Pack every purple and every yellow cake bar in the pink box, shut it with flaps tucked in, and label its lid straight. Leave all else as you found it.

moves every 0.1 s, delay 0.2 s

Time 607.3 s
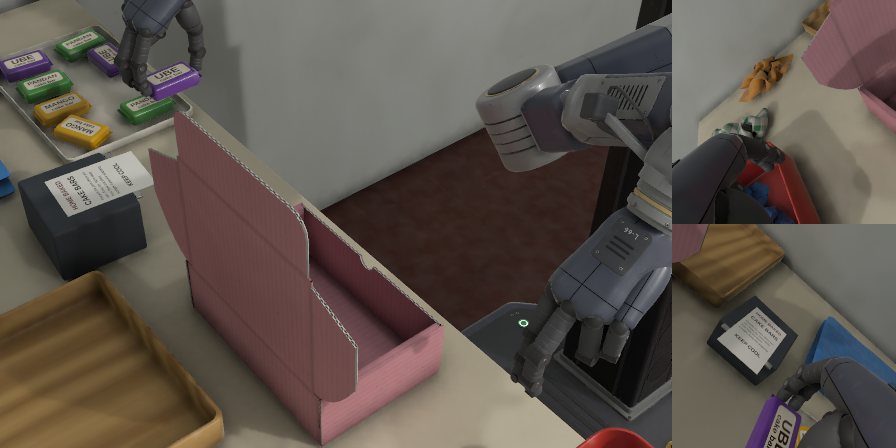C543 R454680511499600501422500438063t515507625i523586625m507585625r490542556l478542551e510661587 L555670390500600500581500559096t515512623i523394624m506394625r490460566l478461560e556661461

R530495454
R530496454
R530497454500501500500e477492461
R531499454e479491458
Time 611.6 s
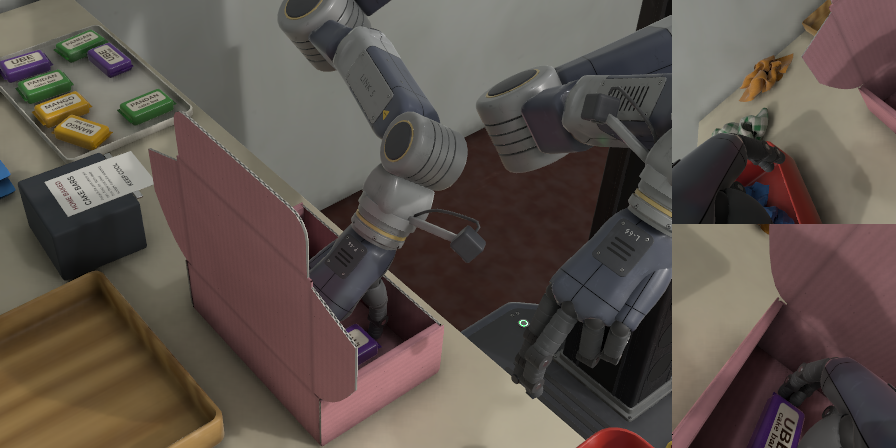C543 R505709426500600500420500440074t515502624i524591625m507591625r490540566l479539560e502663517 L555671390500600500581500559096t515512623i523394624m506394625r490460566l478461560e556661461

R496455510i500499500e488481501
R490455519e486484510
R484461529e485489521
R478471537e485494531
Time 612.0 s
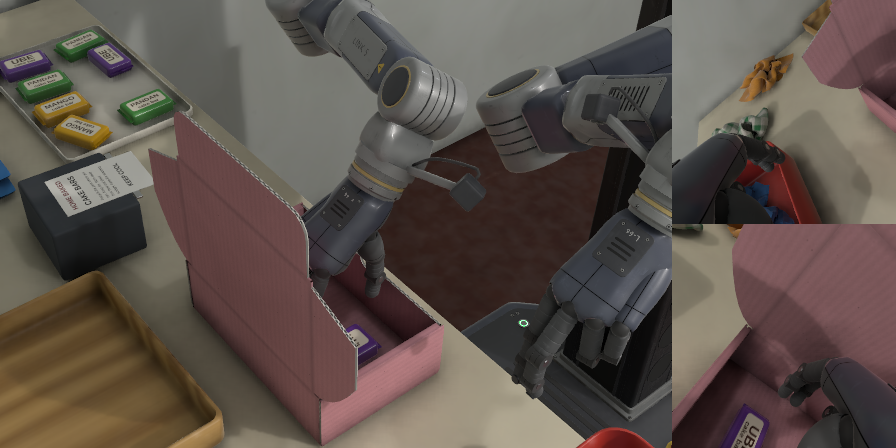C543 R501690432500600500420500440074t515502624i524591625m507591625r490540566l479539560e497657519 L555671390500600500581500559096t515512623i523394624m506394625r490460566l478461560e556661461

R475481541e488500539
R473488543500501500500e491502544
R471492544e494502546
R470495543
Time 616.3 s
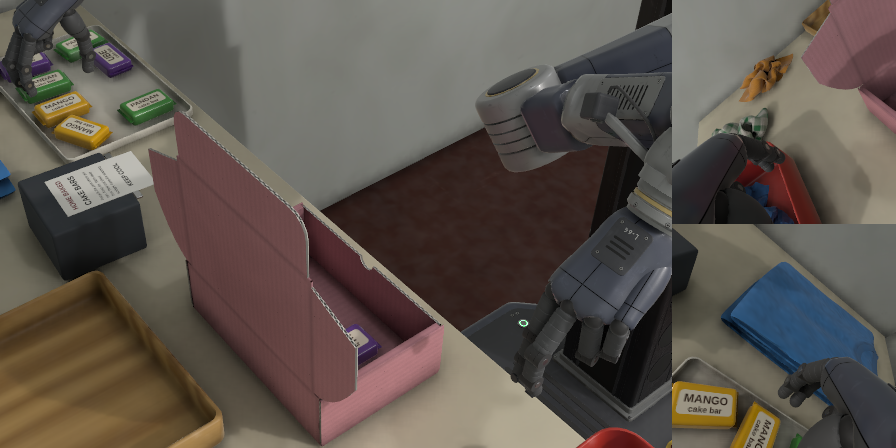C543 R408702542500600500418500443072t515503624i524591625m507591625r490540566l479539560e502657581 L555670390500600500581500559096t515512623i523394624m506394625r490460566l478461560e556661461

R501514500
R501507499
hold
Rm500501500
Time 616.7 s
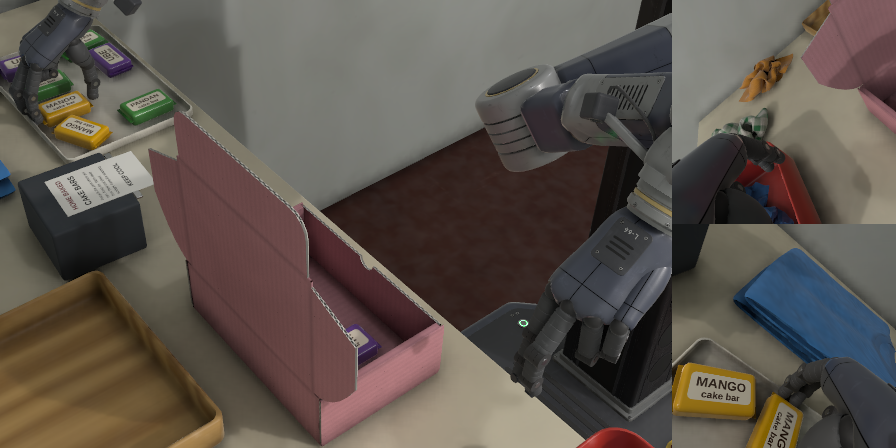C543 R408710542500600500418500443071t515503624i524590625m507589625r490540566l479539560e503660579 L555670390500600500581500559096t515512623i523394624m506394625r490460566l478461560e556661461

Ri500501500m500502500
Rt500505500i500495500m500495500
hold
Rt500505500i500495500m500495500
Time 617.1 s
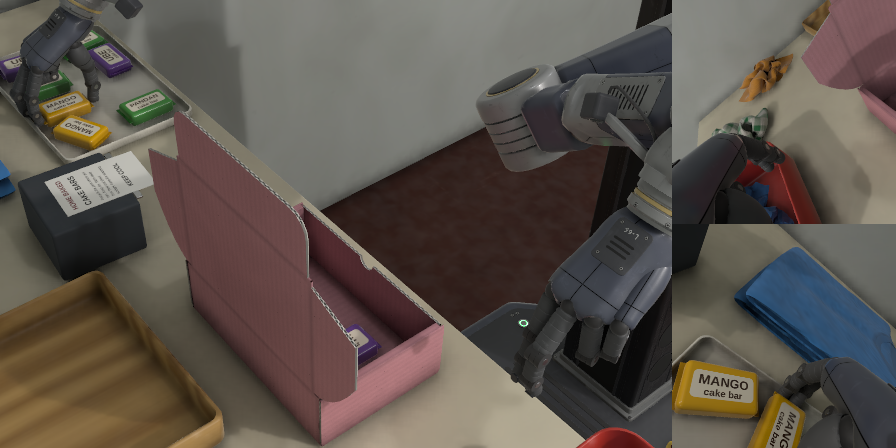C543 R408711542500600500418500443067t515505624i523587625m506587625r490540566l479539560e503660579 L555670390500600500581500559096t515512623i523394624m506394625r490460566l478461560e556661461

Rt500502500i500499500m500499500
Rt500507500i500498500m500498500r500500499l500500499
Rt500511500i500496500m500496500r500500497l501500497
Rt500513500i500495500m500495499
Rt501513500i500493500m500493499r500500497l501501497
Rr500500497l501500497
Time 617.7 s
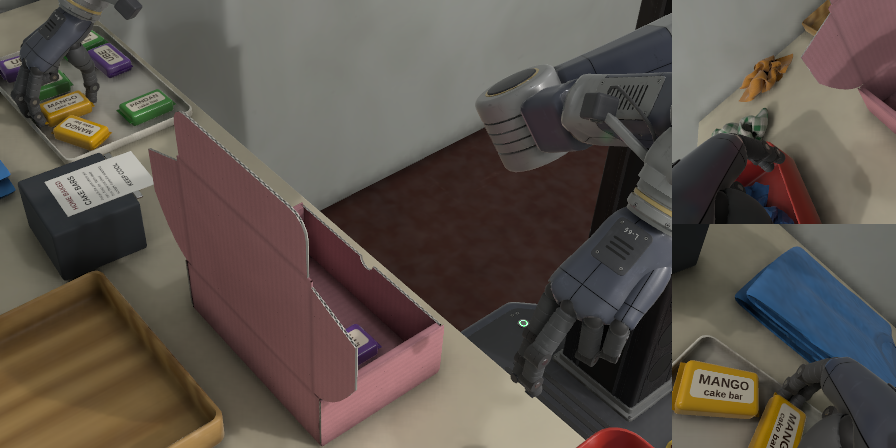C543 R408711542500600500418500443064t515507624i524586625m507586625r490540564l479539558e503660579 L555670390500600500581500559096t515512623i523394624m506394625r490460566l478461560e556661461

Rl501500498
Rr500500497l500500498
R502492500
R502482500r500501497l500500498
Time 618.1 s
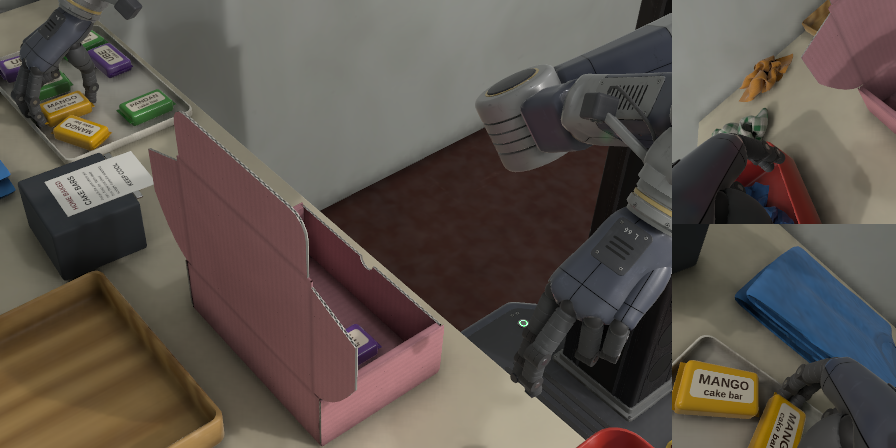C543 R408711542500600500418500443063t515507625i524586625m507586625r490540561l479539555e503660579 L555670390500600500581500559096t515512623i523394624m506394625r490460566l478461560e556661461

R506470496
R515461487r500501498l500501498e501490512
R524461477e504492513
R532468470e505497510
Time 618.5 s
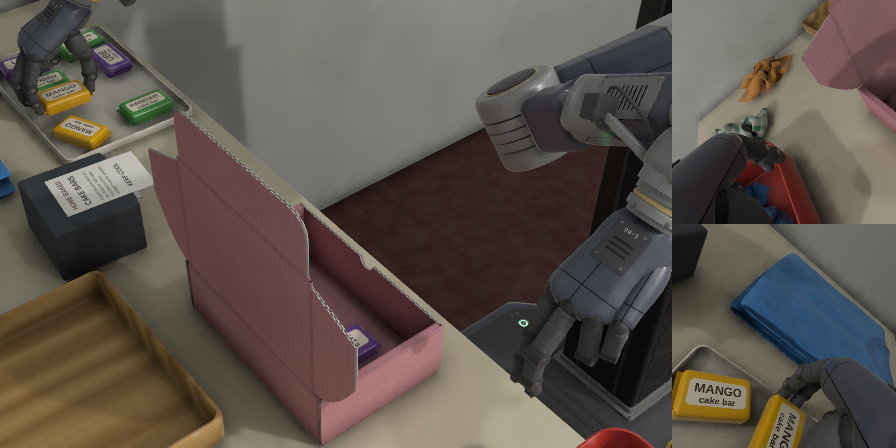C543 R409702540500600500418500443063t515507625i524586625m507586625r490541558l479539553e503657583 L555670390500600500581500559096t515512623i523394624m506394625r490460566l478461560e556661461

R536474466i499494500r500501499l500501499
R537478465
R538481464500499500500
R539484463r499502499e498500497
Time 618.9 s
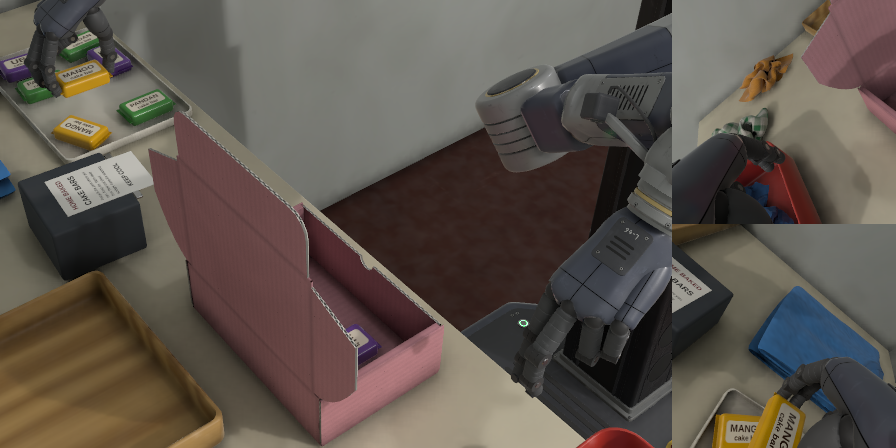C543 R423689527500600500418500443063t515507625i524586625m507586625r490542557l478541551e505657586 L555670390500600500581500559096t515512623i523394624m506394625r490460566l478461560e556661461

R539485462e496499495
R539486462e493499491
R539489462e491499488
R539491461500499500500e490499485
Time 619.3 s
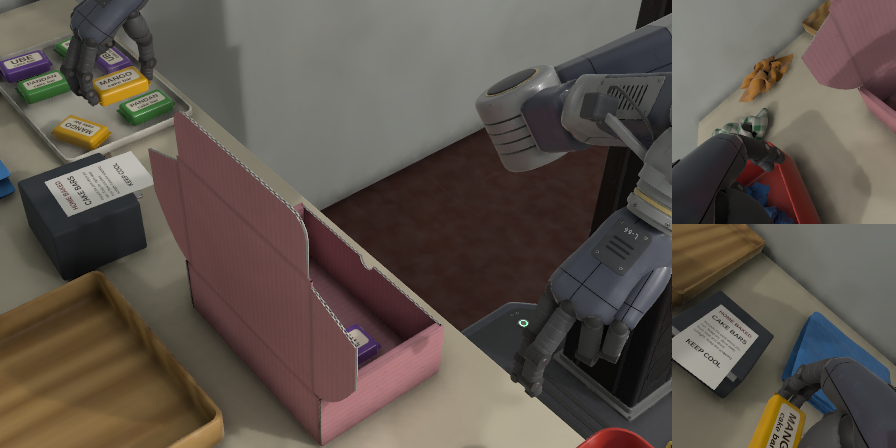C543 R439682510499600500418500442063t515507625i524586625m507586625r490543556l478541551e504657584 L555670390500600500581500559096t515512623i523394624m506394625r490460566l478461560e556661461

R539493461e488499481
R540495461e487499477
R539497460e486499473
R538499460500499499500e486499469
